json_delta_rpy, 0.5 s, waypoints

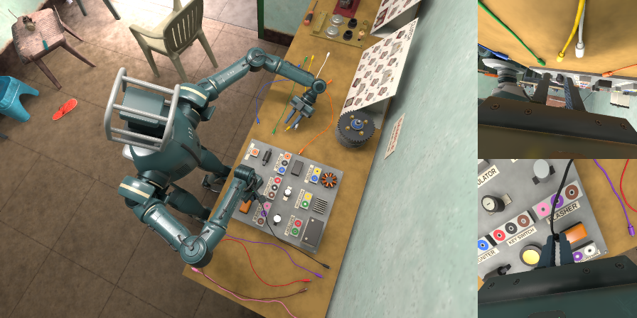R 409 -36 96, 16 -11 -98, -28 -96 6, 9. L 429 364 54, -32 -75 -57, 92 -40 1, 27. Base. Camera 555 -267 1231, -22 30 -93, 91 39 -9

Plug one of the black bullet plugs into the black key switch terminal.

{"right": {"position": {"x": 37.4, "y": 69.8, "z": -5.9}, "rotation": {"roll": -5.6, "pitch": -20.2, "yaw": -1.0}, "grip": 0.00}, "left": {"position": {"x": -0.2, "y": 0.2, "z": 0.2}}, "base": {"forward": 0.3, "left": -0.1, "turn_left": 0.0}}
